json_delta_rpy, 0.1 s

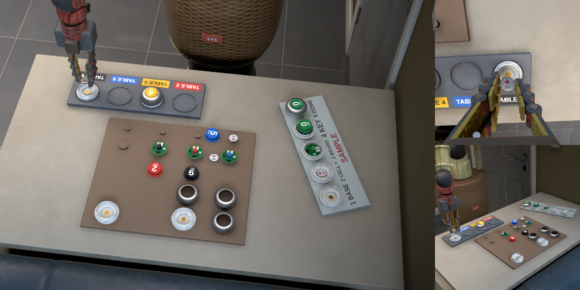R 480 -289 85, 0 1 -100, 6 -100 -1, 22. Base. Camera 1612 243 1426, -59 -9 -80, -18 98 2

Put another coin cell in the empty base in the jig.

{"arm": {"position": {"x": 0.4, "y": -0.3, "z": -1.1}, "rotation": {"roll": 0.2, "pitch": 0.1, "yaw": 0.3}, "grip": 0.13}}
